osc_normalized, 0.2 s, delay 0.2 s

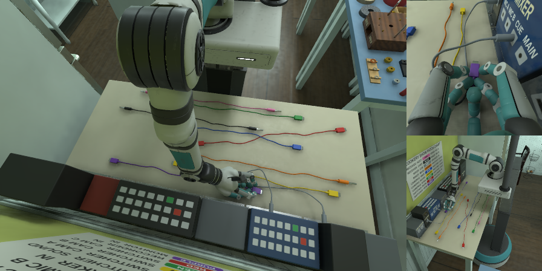R 471 226 11, 0 81 -58, 58 -47 -66, 22, tips 0 -28 146, 27 -9 147, 5 5 144, 13 -18 91, -6 -6 144. Base. Camera 598 126 735, -39 -15 -91, -21 97 -7

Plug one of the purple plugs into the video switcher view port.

[0.000, -0.007, 0.080, 0.006, 0.000, -0.016, 0.76, 0.000, 0.000, 0.000, 0.000, 0.000, 0.000, 0.000, 0.000, 0.000, 0.000, 0.000, 0.000, 0.000, 0.000, 0.000, 0.000, 0.000, 0.000]
